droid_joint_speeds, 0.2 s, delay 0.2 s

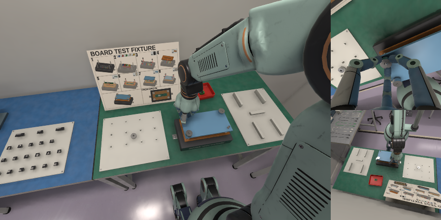R joints -9 6 122 -3 42 156, 356 60 113, -1 0 -100, -82 -57 1, 20, tips 0 -18 146, 17 7 146, -13 13 145. Torso joints 165. Base. Head -10 56. Camera 50 198 643, 55 -10 -83, -17 -98 0

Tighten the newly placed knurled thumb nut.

[-0.02, -0.04, 0.00, -0.01, 0.04, -0.06, 0.78, 0.000, -0.029, 0.002, 0.031, 0.018, 0.003, -0.029, 0.014, 0.003, 0.000, 0.000, 0.000, 0.00, 0.00, 0.00]
